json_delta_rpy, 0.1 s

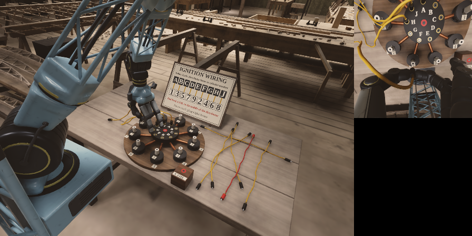R 525 35 1061, 0 0 -100, -21 -98 0, 7, tips 0 -17 158, 30 99 175, 0 13 160, -30 95 176. Base. Camera -124 -454 1621, 75 35 -56, 46 -88 6

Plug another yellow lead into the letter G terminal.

{"arm": {"position": {"x": 6.8, "y": -0.4, "z": 3.6}, "rotation": {"roll": 0.0, "pitch": 0.3, "yaw": 7.5}, "grip": 0.00}}
